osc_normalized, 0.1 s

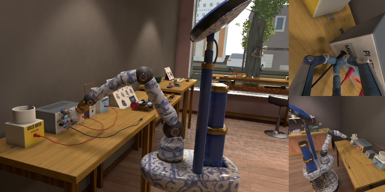R 689 -63 910, 67 -20 -71, 10 -93 36, 1, tips 0 -9 132, 4 3 128, -10 5 132. Base. Camera 208 1230 1374, 1 -98 -20, -100 -2 4

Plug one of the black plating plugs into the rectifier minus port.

[0.000, 0.000, 0.000, 0.000, 0.000, 0.000, 0.91, 0.000, 0.000, 0.000, 0.000, 0.000, 0.000, 0.000, 0.000, 0.000, 0.000, 0.000, 0.000]
